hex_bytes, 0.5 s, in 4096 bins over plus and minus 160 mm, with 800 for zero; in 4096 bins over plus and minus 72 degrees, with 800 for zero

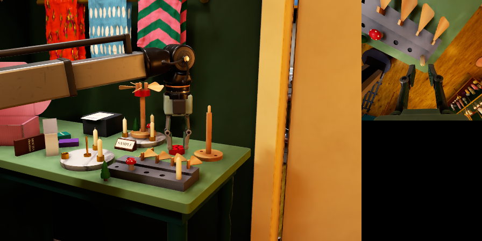R -8 299 971, 0 100 0, 99 0 10, 30. Base. Camera 426, 0 24 97, 100 0 0

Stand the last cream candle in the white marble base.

7F57FC81F800800800AF4800800800
